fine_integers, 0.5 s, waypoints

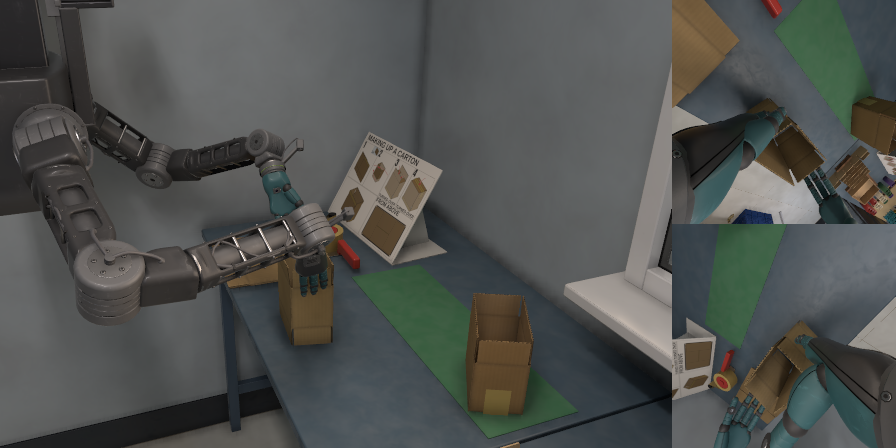R 505 -288 1058, 14 99 -9, 15 -11 -98, 96, tips 16 -25 118, 27 144 97, 4 153 102, -18 148 94. L 520 -149 1059, -13 -99 -9, -18 -7 98, 30, tips 55 -104 75, 27 -144 97, 4 -153 102, -17 -141 102. Base. Camera 100 -1440 1652, 34 84 -41, 93 -37 1
50477,-28759,105778,-16697,-151,-2341,9600,1629,-2459,11793,2699,14362,9668,426,15334,10194,-1780,14767,9439,52004,-14862,105877,16443,-2442,298,2987,5528,-10354,7454,2691,-14360,9675,445,-15320,10195,-1721,-14135,10197,0,0,0

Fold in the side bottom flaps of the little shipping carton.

49644,-26053,107539,-15574,-1347,-2974,9600,1663,-2525,11710,2704,14359,9672,407,15267,10278,-1778,14555,9688,50204,-17406,107590,15243,-3137,1252,2960,5481,-10389,7529,2689,-14348,9689,446,-15299,10213,-1796,-14532,9701,37,0,-2
